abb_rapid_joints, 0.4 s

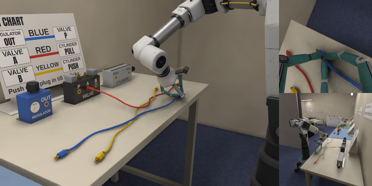R joints 99 18 -125 95 -102 102 163, 479 -228 13, 5 -73 -68, -4 68 -74, 10, tips 0 -17 199, 8 1 197, -9 2 198. Torso joints 315. Base. Camera -114 733 392, 62 -72 -31, -75 -66 1
MoveAbsJ [99.1,18.5,-124.9,94.9,-102.0,101.9,163.3], vmax, fine, tool0;
g_MoveTo 10.3;
Set_thumb [0.0,-17.0,199.5];
Set_index [8.4,1.3,197.5];
Set_middle [-8.9,1.9,197.6];
Set_torso [315.4];
Set_base [0.0,0.0,0.0];

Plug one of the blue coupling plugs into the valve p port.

MoveAbsJ [100.6,18.4,-124.1,95.2,-101.0,102.9,162.3], vmax, fine, tool0;
g_MoveTo 8.4;
Set_thumb [0.0,-17.0,198.7];
Set_index [-7.5,-1.2,191.4];
Set_middle [7.2,-0.4,191.5];
Set_base [0.0,0.1,0.0];
